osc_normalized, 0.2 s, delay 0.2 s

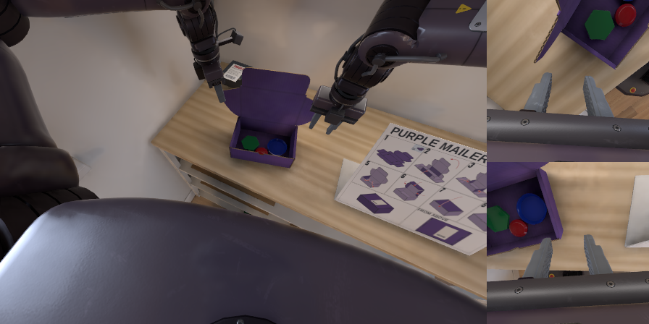R 498 -116 222, 11 3 -99, -12 -99 -4, 40. L 549 213 228, 8 -12 -99, -85 -52 0, 40. Base. Camera 119 18 630, 45 12 -88, 26 -97 0

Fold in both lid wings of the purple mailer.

[0.019, -0.070, 0.046, -0.021, -0.033, 0.292, 0.27, 0.081, 0.011, 0.064, 0.017, -0.066, -0.181, 0.27, 0.000, 0.000, 0.000]
